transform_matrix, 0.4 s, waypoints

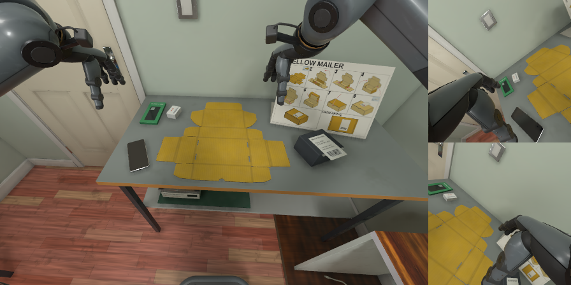R 551 -163 320, 0 0 -100, 100 0 0, 96, tips 17 -13 122, 29 106 124, 6 107 125, -18 107 121. L 536 280 317, 0 0 -100, -100 0 0, 96, tips 17 13 122, 29 -106 123, 6 -107 125, -18 -107 121. Base. Head 0 47. Camera 127 3 555, 68 0 -73, 0 -100 0
right matrix: 0.000 1.000 0.003 0.551 1.000 0.000 -0.003 -0.163 -0.003 0.003 -1.000 0.320; gripper: 0.096; thumb: 0.017 -0.013 0.122; index: 0.029 0.106 0.124; middle: 0.006 0.107 0.125; ring: -0.018 0.107 0.121
left matrix: 0.000 -1.000 0.003 0.536 -1.000 0.000 -0.004 0.280 0.004 -0.003 -1.000 0.317; gripper: 0.096; thumb: 0.017 0.013 0.122; index: 0.029 -0.106 0.123; middle: 0.006 -0.107 0.125; ring: -0.018 -0.107 0.121
base: 0.000 0.000 0.000
head: 0.000 0.820

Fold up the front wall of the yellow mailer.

right matrix: 0.000 1.000 -0.001 0.554 1.000 0.000 0.001 -0.165 0.001 -0.001 -1.000 0.318
left matrix: 0.000 -1.000 -0.001 0.538 -1.000 0.000 0.000 0.279 0.000 0.001 -1.000 0.317
base: 0.019 0.000 -0.053
